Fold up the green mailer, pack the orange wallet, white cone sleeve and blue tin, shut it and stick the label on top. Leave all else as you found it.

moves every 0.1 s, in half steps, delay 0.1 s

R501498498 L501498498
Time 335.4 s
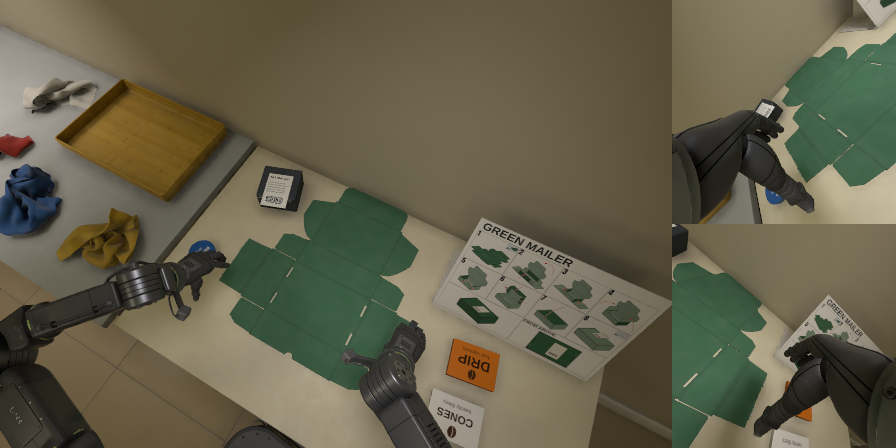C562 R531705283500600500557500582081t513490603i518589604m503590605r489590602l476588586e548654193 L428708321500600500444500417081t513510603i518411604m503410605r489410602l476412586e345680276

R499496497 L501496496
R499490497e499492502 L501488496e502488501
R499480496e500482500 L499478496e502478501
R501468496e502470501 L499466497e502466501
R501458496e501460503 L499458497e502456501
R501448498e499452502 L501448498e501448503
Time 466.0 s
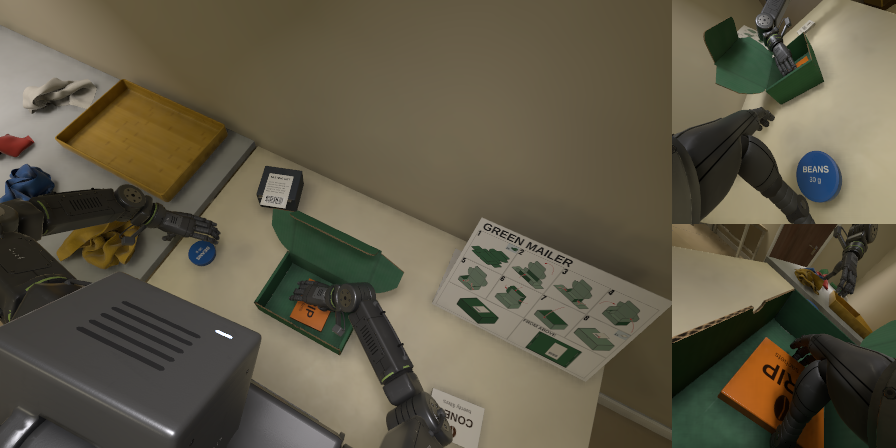C562 R485755318490599495409493542081t495486597i517604596m503589603r488588600l476600575e538695245 L403733358504600500400504507081t513531589i518390590m503390591r489389588l474395569e356638316

R501476496t497498498i500503498m500501500r500501500l499502498
R501454496t499497499i500503497m500502500r500502500l499503497
R501424498t506494498i500505495m500506499r500506499l499503496
R501402496t508490495i500505495m500513493r501511495l499503497
R510388491499504502500t511489493m500515490r501518488e530490494
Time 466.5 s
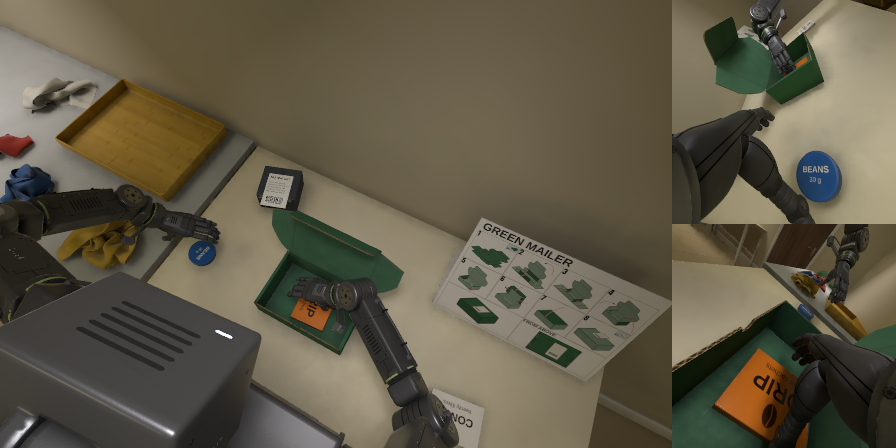C562 R485746318490599496409493542081t497479595i517608591m503594602r488594600l475603572e540694245 L403733358504600500400504507081t513531589i518390590m503390591r489389588l474395569e356638316

R522390480499510502500t512492495i500501499m500511492
R548416460497522501500t510496497m500509494l500501499
R572446440498532499500t506498499r500503497
R587470427498540499500t503499499m500503498
R591480422498542499500
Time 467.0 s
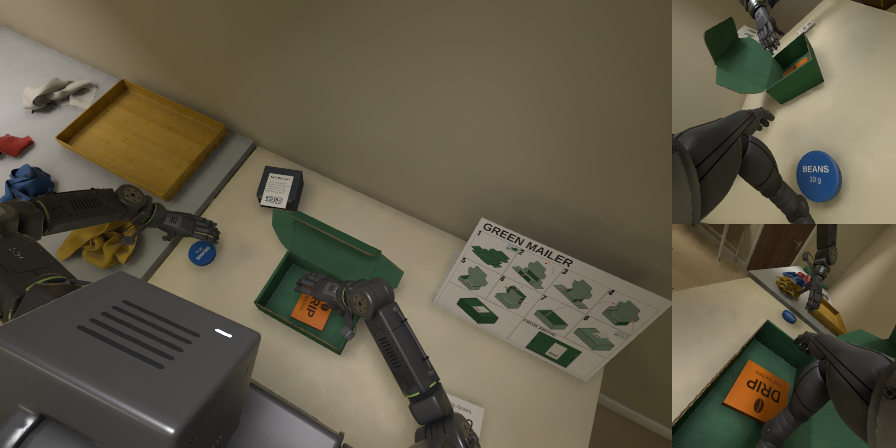C562 R494727311490599497416493554081t511469589i517611589m503611591r489610588l474605570e549692237 L403733358504600500400504507081t513531589i518390590m503390591r489389588l474395569e356638316

R591484422498544499500t501500500
R591486422497544501500
R593486422498544499500
R593486422498544499500
R593484422498542499500e533430389
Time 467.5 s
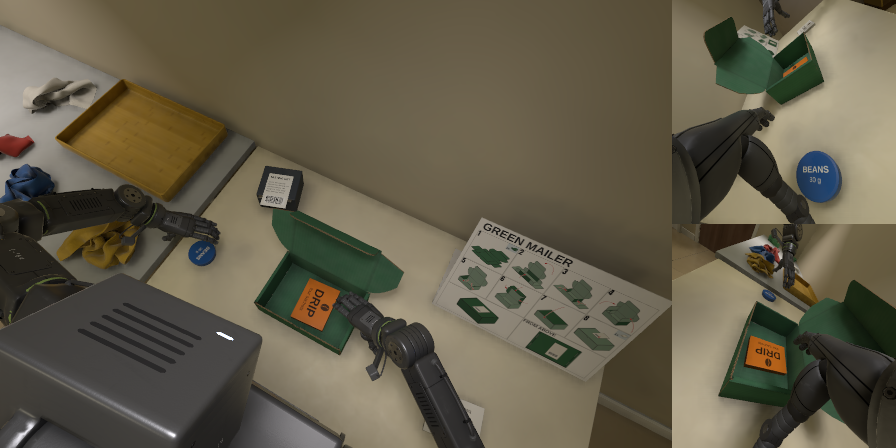C562 R514723294489599500439493579081t513469589i517610589m503611591r489611588l474605570e561685211 L403733358504600500400504507081t513531589i518390590m503390591r489389588l474395569e356638316

R593484422498542499500
R594488420496544499500
R593492422496544499500
R592498424498544499500
R592504426498544499500
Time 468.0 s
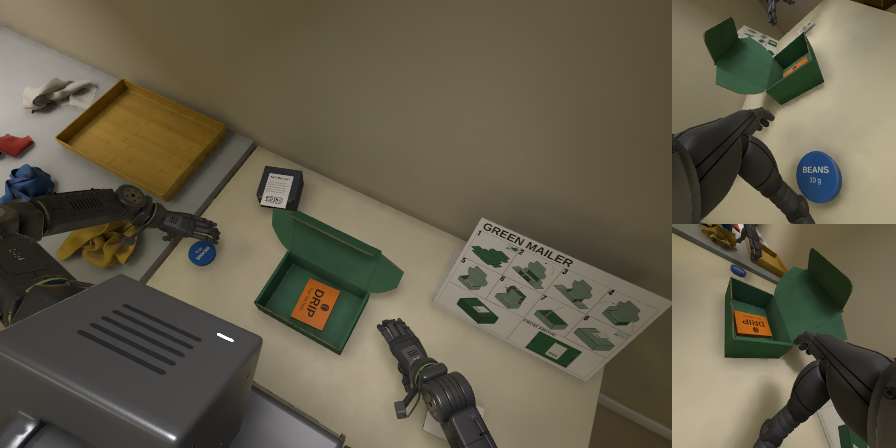C562 R534721278489599502468495595081t513469589i517610590m503611591r489611588l474605570e568667188 L403733358504600500400504507081t513531589i518390590m503390591r489389588l474395569e356638316

R589514427499542497500e504406440
R586522429499542497500e483436441
R586532429499544497500e462468438
R589538427496544499500e450488438
R592542426497544497500e443504444
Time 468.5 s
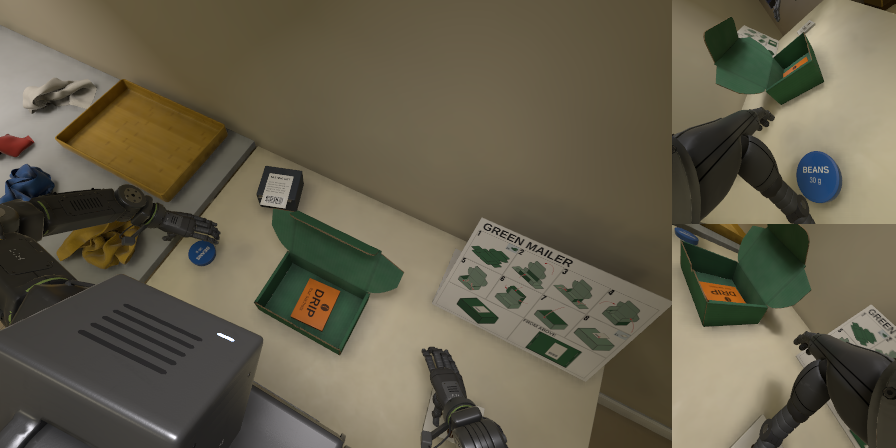C562 R553725264490599505500495600081t513469589i517610590m503611591r489611588l474605570e568648174 L403733358504600500400504507081t513531589i518390590m503390591r489389588l474395569e356638316

R589544427497544497500
R578540436497538497500
R562532450497530497500
R539520467499518497500
hold
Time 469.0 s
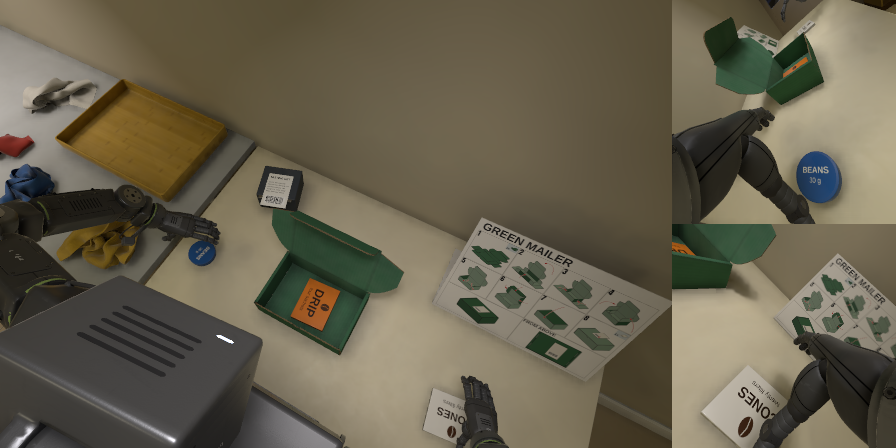C562 R570733251492600506527497596081t513469589i517610590m503611591r489611588l474605570e558649165 L403733358504600500400504507081t513531589i518390590m503390591r489389588l474395569e356638316

hold
R501500498500502500500
R501500498
R501504498t500502503i500496503m500497503r500497502l501497503 L500504500t500497502i500503502m500503502r500503502l501502502
R497524497t500503502i500498501m500499500r500496504l501497504 L498524499499502502500t500492507i500508507m500508507r500508507l502506507
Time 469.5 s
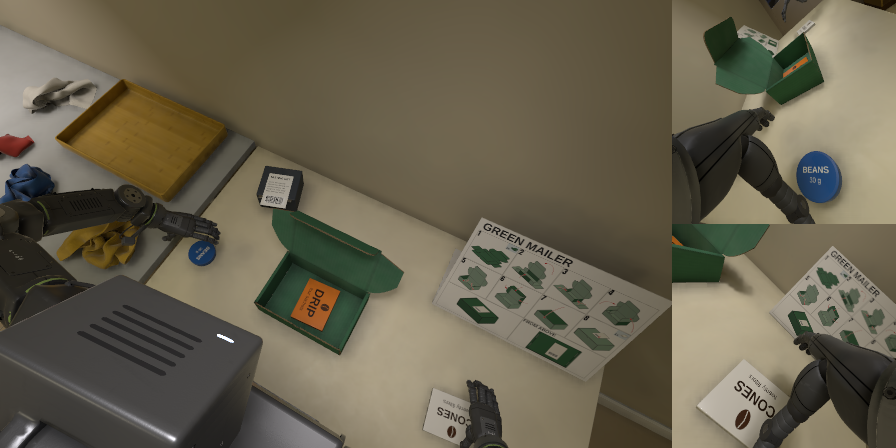C562 R571733250493600506530497595081t513469589i517610590m503611591r489611588l474605570e557650164 L403733358504600500400504507081t513531589i518390590m503390591r489389588l474395570e356638316

R496548494498502499500t500508505i500495503m500497501 L498550499t500489509i500511509m500512509r500512509l502509509
R496570494t500503502i500498502m500497502 L498572499499502504500t500491507i500512509m500512509r500512508l501508508
R495580496t500505503i500497502m500497502 L497582501t500494504i500507505m500506504r500506504e529560514
R497576497t500512507i500493504m500495503 L498576499501500503500t500496502i500506503m500505503r500505503l500504504
R499566497t500498499i501500500m500501500 L500566500t500495502l500504503
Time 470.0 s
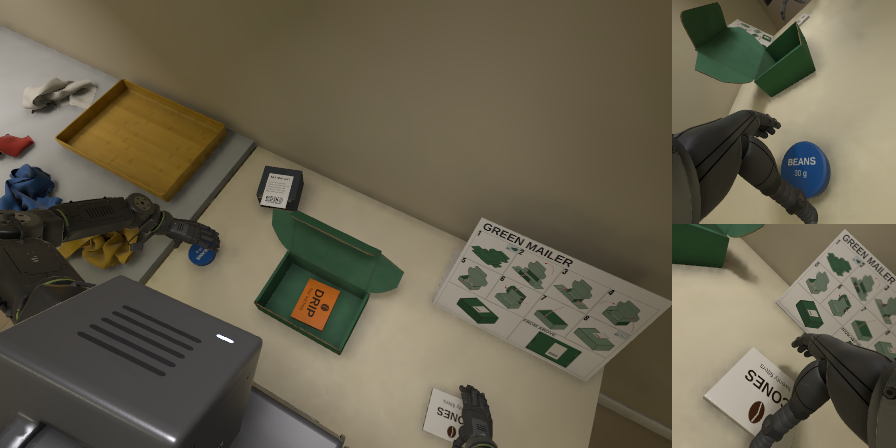C562 R570744249493600505531498595081t513475593i517606593m503607593r489607591l475602573e555657166 L403744358502600499400503508081t513520598i518403600m503403602r490403598l476404580e360647318

R499554497t500503502i500497502m500499501 L499552497t500498501i500506502m500504501
R499542497t500492496i500504498m500501500 L499542497t500505497i500501500m500501500l500501501
R499526497 L499526497t500499501i500499500
Rt500495497 Lt500492502i500502501m500502500
Lt500480505i500509503m500506501
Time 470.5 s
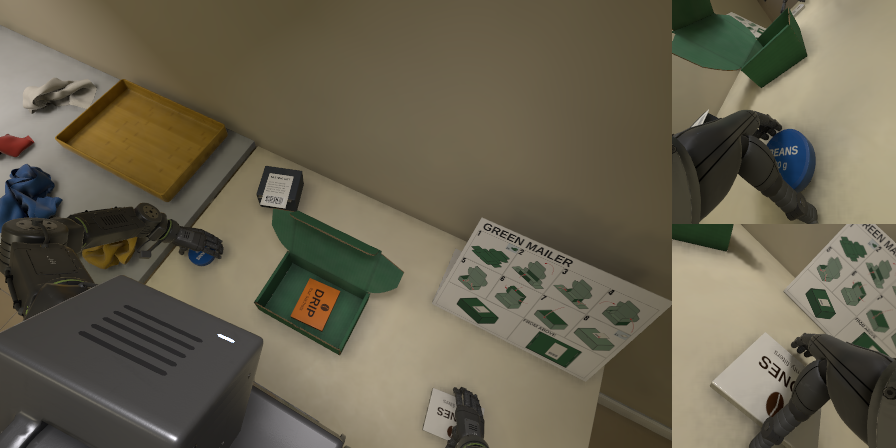C562 R570756249493600505531497595081t513474594i518605593m503606595r489607591l475602574e554664170 L402756358502600499400502508081t513518600i518407602m503407603r490406600l476407583e365656319

Lt500503498i500499500m500499500
R501500498 Lt500506499
Rt494502502m500496505r499496504
Rt491510506m500494504r500492505
Rt491518509m500489504r499488506
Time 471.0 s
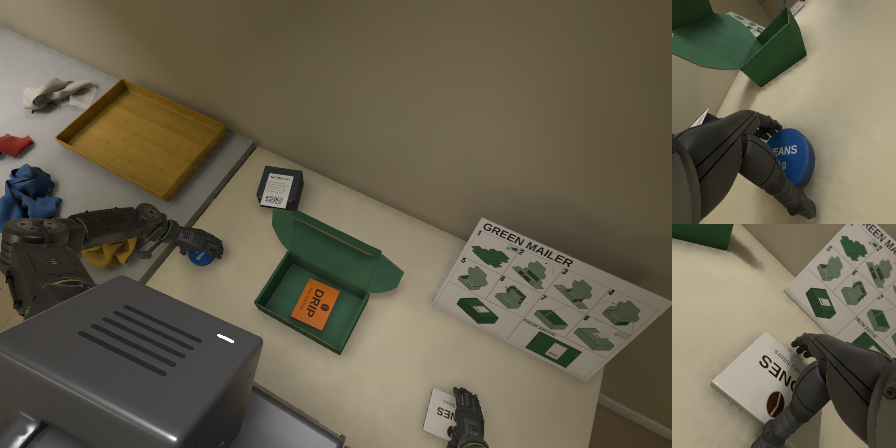C562 R570756249493600505531497595081t509474594i518606593m503604597r489605594l475602574e554665170 L402756358502600499400502508081t513515601i518407602m503406603r490406600l476408583e365656319

Rt491516506m500488503r500488505
Rt494515503m500490503r500488504
Rt493513502m500490503r500488503
Rt493511501m500489502r500488503
R500500500499500502500m500489502r500488503
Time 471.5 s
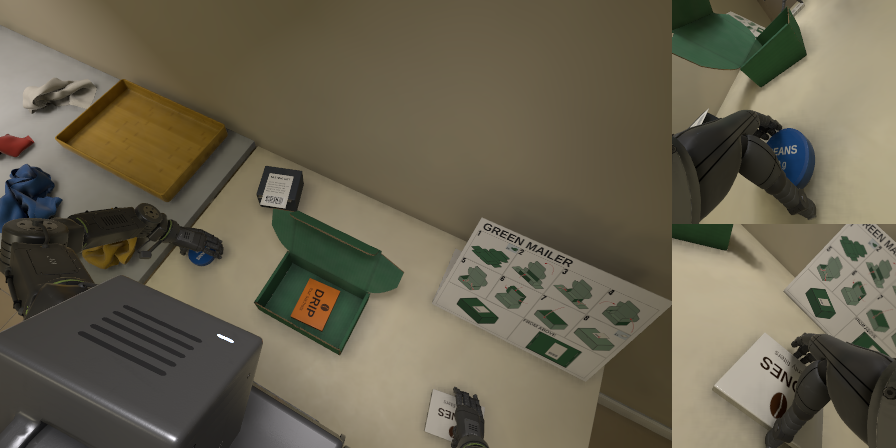C562 R570756249493600505531497595081t499486599i518606593m503595600r488594598l475602574e554665170 L402756358502600500400502508081t512515601i518406602m503406603r490406600l476408583e365656319

Rt498512503r501488503
Rt501513504m500492501r501488503
R499502497m500493501
hold
hold
R499478497 Lt500492503i500507503m500505502r500505503l500508505
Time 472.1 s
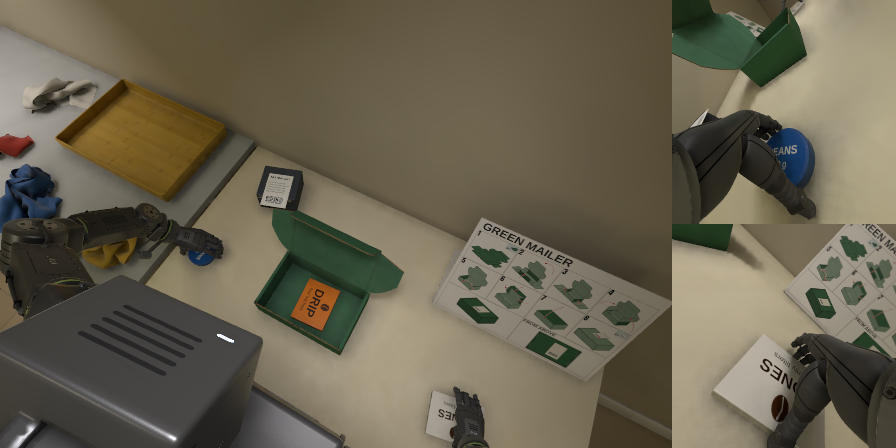C562 R570756249493600505531498595081t497484597i518606593m503592601r488591599l475602574e555664170 L402756358502600500400502508081t512515601i518406602m503406603r490406600l476408583e365656319

R499450497 L500498500t500487503i500512503m500511502r500510503l501512507
R501416498t499514504 Lt500487503i500513503m500511502r500512502
R497394501t498514504 Lt500492501i500509501m500510501r500511500l500507503
R482384515502492501500 Lt500504499i500501500m500507500r500511500
R462390531502480501500e515444486 Lt500502500i500503501m500500501r500504500
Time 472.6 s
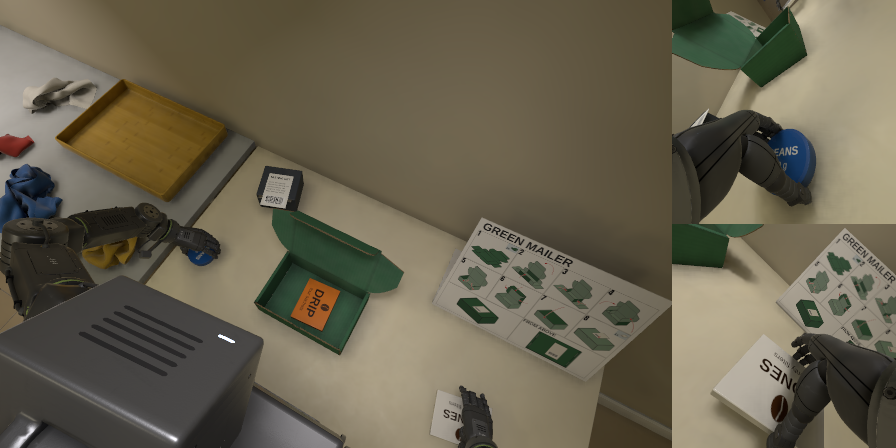C562 R570741249492600505531498595081t497484597i518606593m503592601r488591600l475602574e555657166 L402756358502600500400502508074t512505604i518419605m503418605r490420602l477421590e365656319

R437414552502468501500e523472506 Lt500493501i500506501m500500501
R419440567502460501500 Lt500485502i500509501m500503500
R410458576502454501500 L501500498t500487502
R405468577502452501500 L501496498t501483503i500515500m500510499r500505500l500503502
R406474575501452503500 L501478498r500508500l500506502
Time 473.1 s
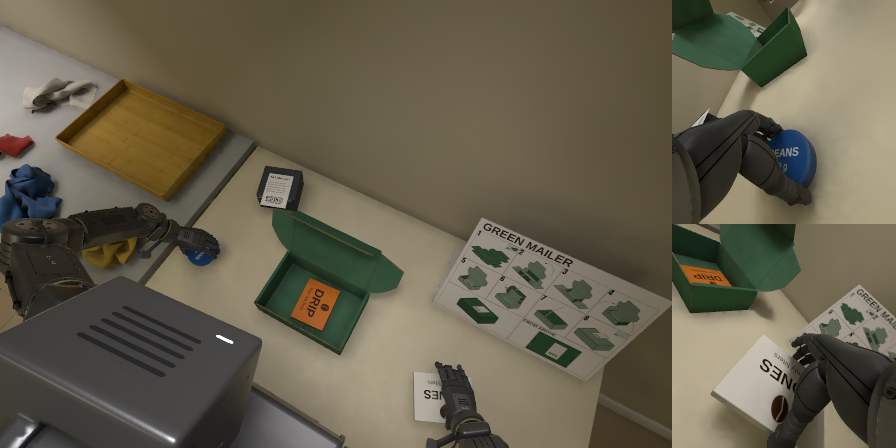C562 R555726261492600503505497600081t497484597i517606593m503591601r488591600l475602574e561651168 L402756358502600500400502508072t512505604i518421606m503420605r490422602l476421590e365656319

R406480575501454503500 L500454500t501482503r500504500
R406488575501454503500 L498422499t500480503i499511500m500507500r500501500
R405494577504452501500 L499398497
R403502578504450501500 L499382497
R402508580503450503500 L501380498
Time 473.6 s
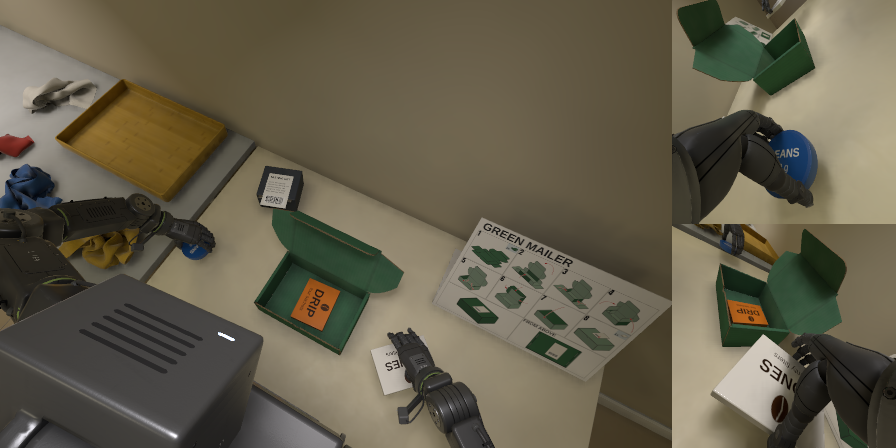C562 R534723278490600500471497596081t497484597i517606593m503591601r488591600l475602574e568663184 L402742358501600500400501508072t513507604i518422605m503422605r489424602l476427592e360646318

R401512582503452503500 L501394498
R401514582503452503500 L501416498
R402514580504452501500 L501448498
R402514580504452501500
R402514580504452501500
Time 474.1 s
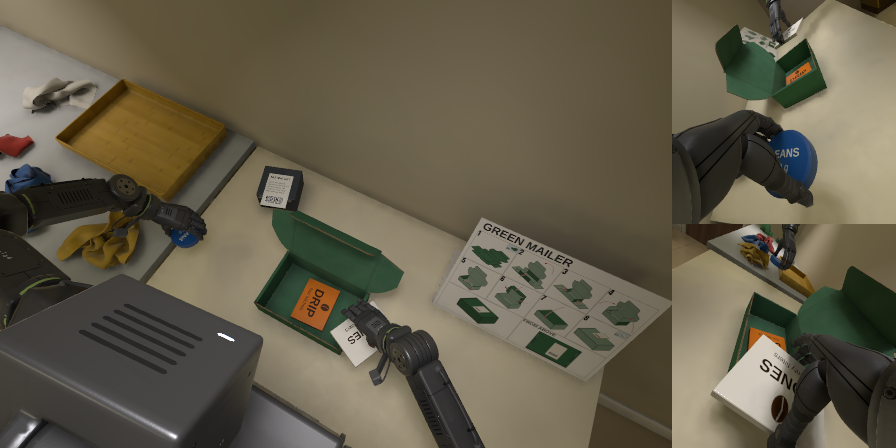C562 R513727295489599498439495579081t497484597i517606593m503591601r488591600l475602574e562684208 L402724358501600500400501508072t513507604i518422605m503421605r489424602l476427592e355631314

R402514580504452501500
R403514578504452501500 Lt498481503i500512500m501507500
R405514577504454501500
R417512566502460501500
R433508553502468501500
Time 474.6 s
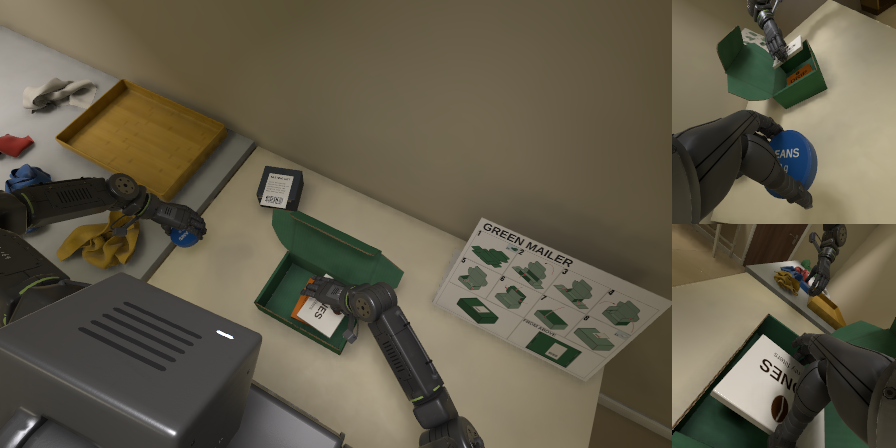C562 R492731313490599495415494553081t497484597i517606593m503591601r488591600l475602574e551692235 L402723358502600499400502508073t512507604i518422605m503421605r489424602l476427592e355631314

R459504532502480501500
R480500514 Lt501481503i499512500r501501500
hold
R501498498502500501500
hold
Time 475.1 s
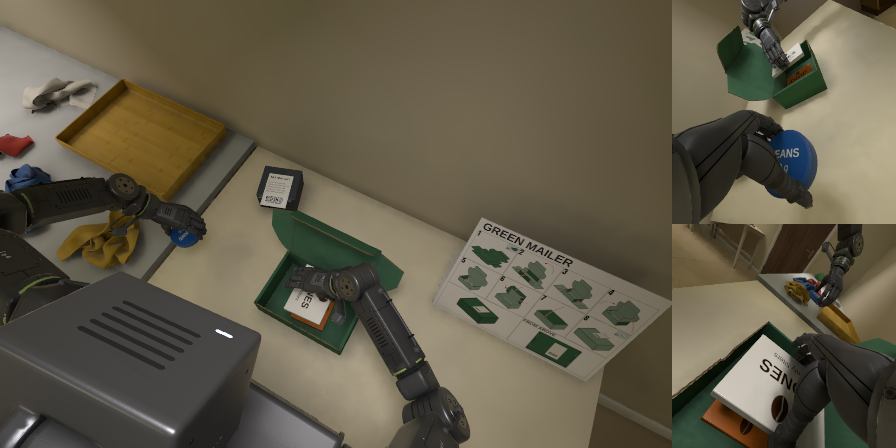C562 R485732318490599494410494542081t497484597i517606593m503591601r488591600l475602574e545692247 L402723358502600499400502508073t512507604i518422605m503421605r490424602l476427592e354630314

hold
R501524496
R501548496502500501500
R501570496
R501576496
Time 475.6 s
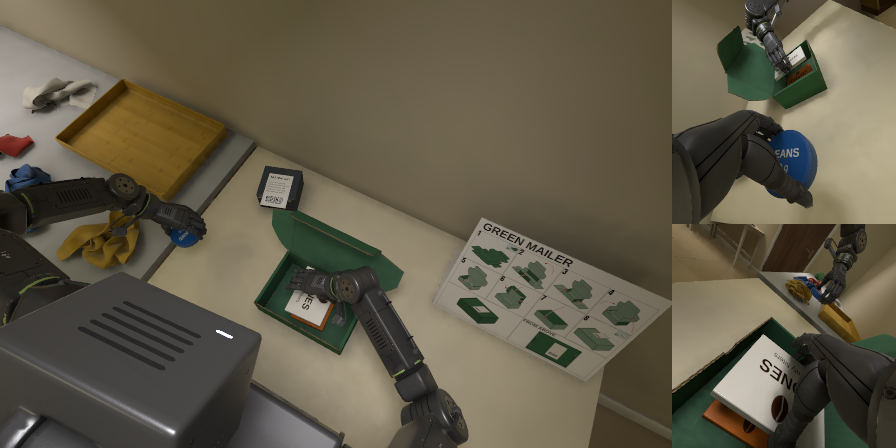C562 R485737318490599495410493542081t497484597i517606593m503591601r488591600l475602574e544692247 L402723358502600499400502508072t512507604i518422605m503421605r490424602l476427592e354631314

R501566496
R499552497
R499538497
R501530496
R501518496
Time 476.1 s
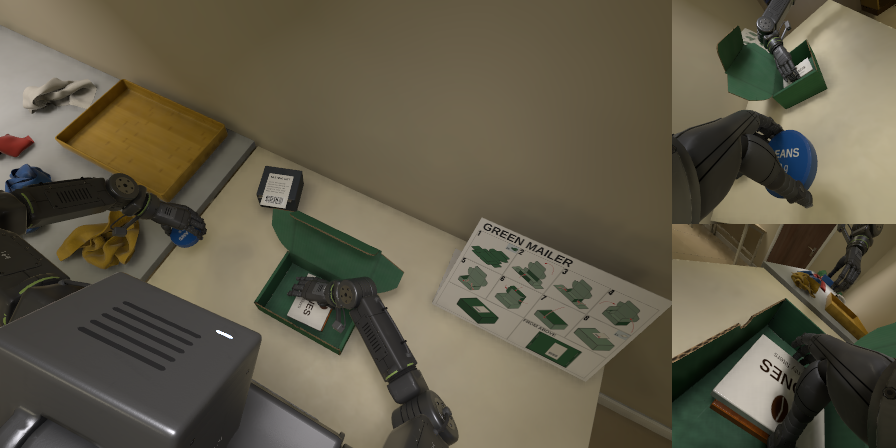C562 R485750318490599495410493542081t497484597i517606593m503591601r488591600l475602574e540694246 L402723358502600499400502508072t512507604i518422605m503421605r490424602l476427592e354631314

Lt502482503i499513500
hold
hold
R501498498t499510503m500495501r501492502 L524500485500504500500
Rt500503501m500498500r500497501 L552502472500508500500
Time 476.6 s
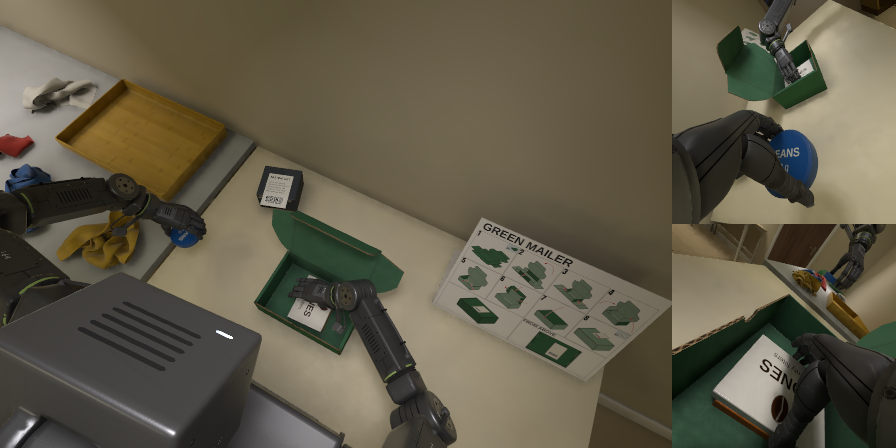C562 R485752318490599495410493542081t497484597i517606593m503591601r488591600l475602574e539695246 L402723358502600499400502508073t514507604i518422605m503421605r490424602l476427592e354631314

Rt500499500m500501500r500501500 L583506457500512500500t499482503r500501500
R503494499t499499499i500502498m500502499r500501500l500501499 L603506449500514500500
R501474498t498499499i500503498m500502499r500502500l499502498 L613508444500516500500
R501448498t498498498i500503497m500502498r500502500l499503497 L615508443500516500500
R501416498t500494496i500502498m500508495r500506498l499503496 L616508441501518498500
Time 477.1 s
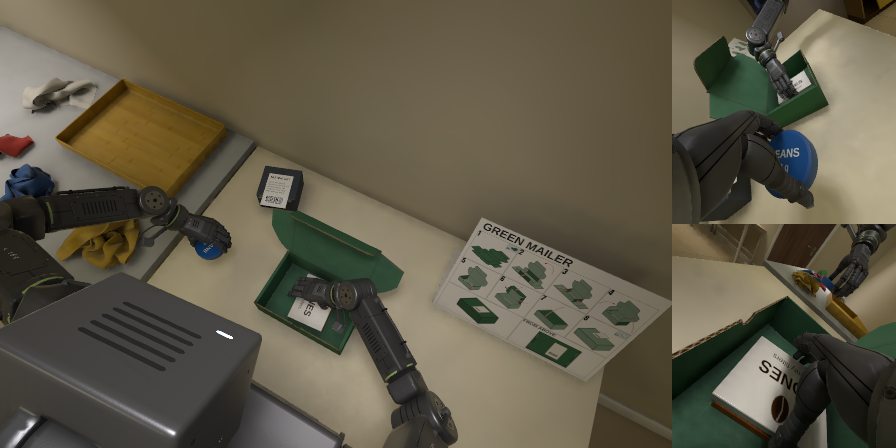C562 R485749318490599495410493542081t496482596i518608591m503594600r488594599l475603572e540695246 L422725349501600499402501518073t513507604i518423605m503421605r490424602l476427592e356635316

R506396494t510489494m500512493r501509494 L616508441501518498500e538556530
R529400476500508500500t513490495m501513493r501509494 L618508442501518498500
R559420457499516497500t513494497m501509495r501510492l500501499e552486448 L618508442500516500500
R588448437499524497500t508498498r501508494 L618510442500516500500
R602470426499528496500m500502499r500506495 L617508439500516500500
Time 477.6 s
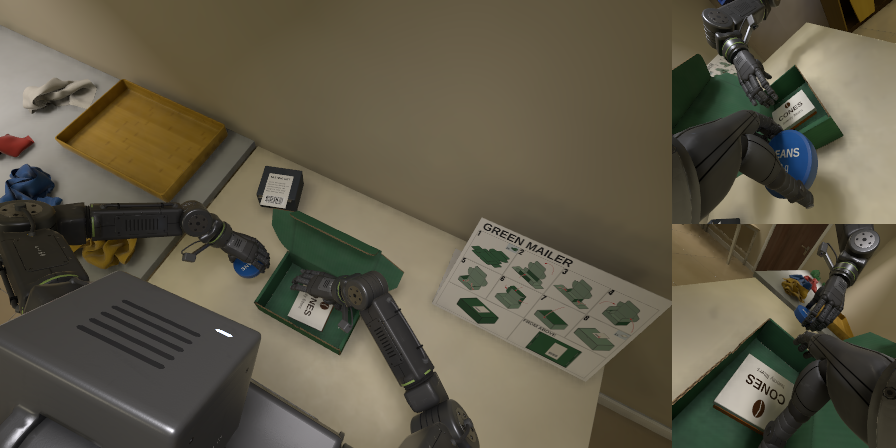C562 R491730314491600497412493547081t509469590i518610590m503609592r489606591l474605570e548692242 L447728337501600498405501531073t513507604i518423605m503421605r490424602l476427592e364648322

R611482420499530496500 L616508441503518499500
R611488420499532496500t501500500 L616508441503518499500
R613490421499532497500 L615510443501518498500t499482503
R613490421499532497500 L610510445501516498500
R613488421498532495500 L595508453501514498500
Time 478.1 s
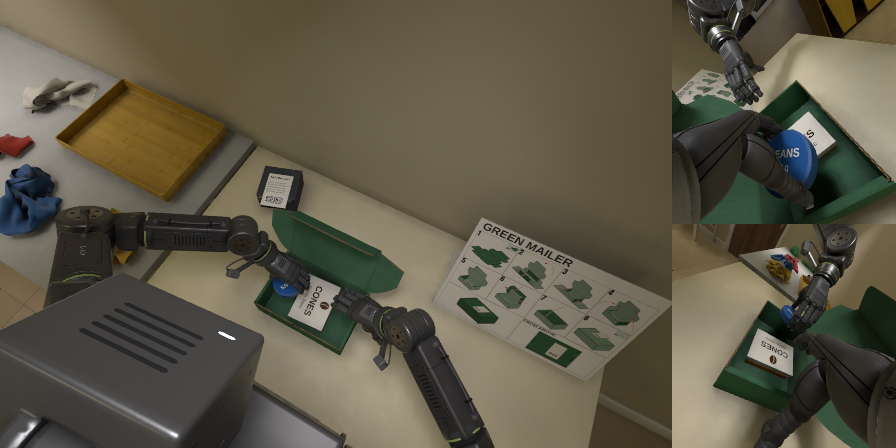C562 R515726298493600499426495567081t512469589i518610590m503610591r489611588l474606569e562685218 L473731325501600499410502543073t513507604i518423605m503421605r490424602l476427592e381663329

R613488425498532495500 L573504462500510500500
R617490444498536495500 L543502475500506500500
R623490469500538494500
R619492512500540494500
R607494550500538494500 L498498499
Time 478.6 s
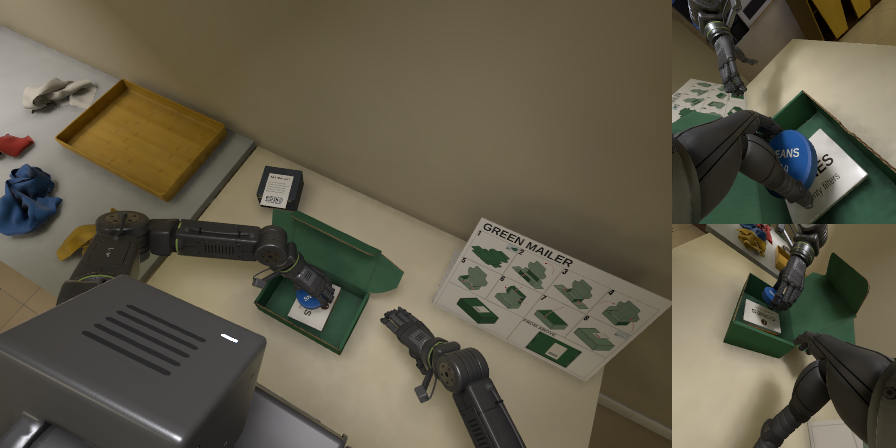C562 R541724287496600500446498584081t512469589i518610590m503610591r489611588l474606569e572668198 L485732319501600499413501549073t513507604i518423605m503421605r490424602l476427592e394671331

R594496584500536494500
R580498598500534494500
R564498590500528494500
R546498573499522496500
R527498543
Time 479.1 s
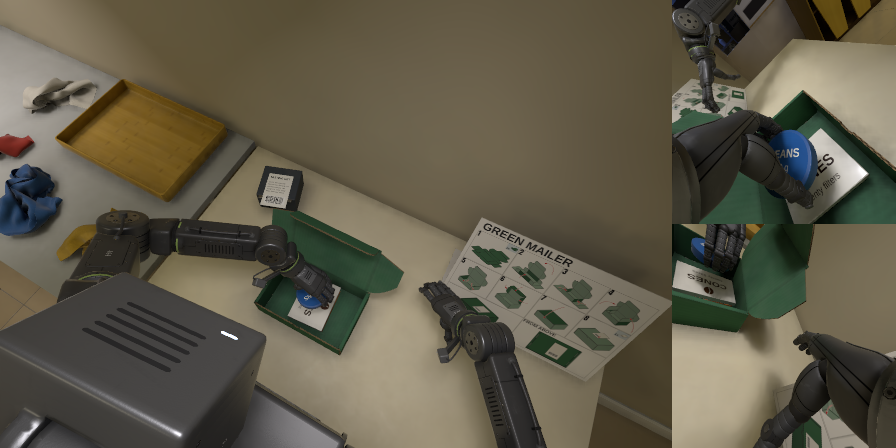C562 R560723304499600500469500595081t512469589i518610590m503610591r489611588l474606569e572672207 L485732319501600499413502549073t513507604i518423605m503421605r490424602l476427592e394671331

R512498521
hold
hold
hold
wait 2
R496498499 Lt500483503
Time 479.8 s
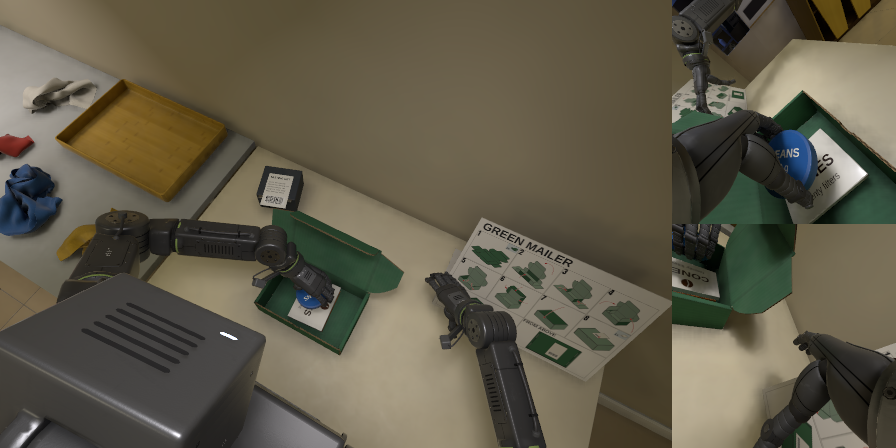C562 R563723308500600500472500596081t512469589i518610590m503610591r489611588l474606569e571674212 L485732319501600499413502549073t513507604i518423605m503421605r490424602l476427592e394671331

hold
R496500499
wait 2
R498498499
hold
L499510502
L498530506503500499500
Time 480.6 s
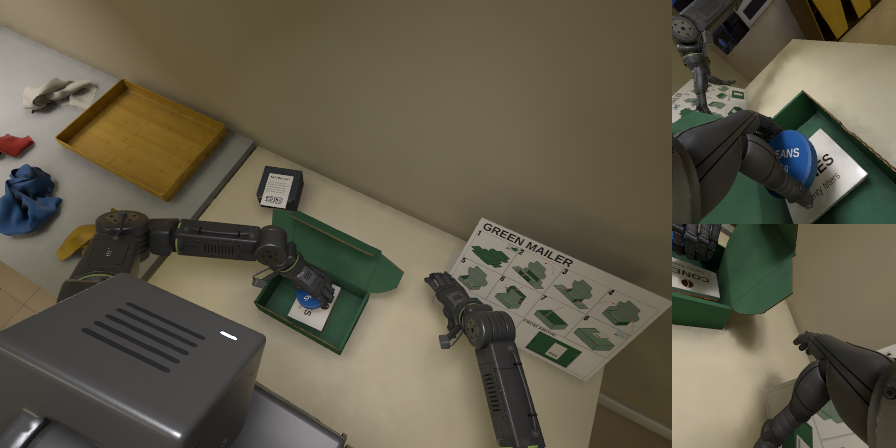C562 R562723308500600500472500596081t512469589i518610590m503610591r489611588l474606569e571674213 L485732319501600499413502549073t513508604i518423605m503421605r490424602l476427592e394671331

L498550506
L499562504
L498560499
L498546499
L499534497e511508498
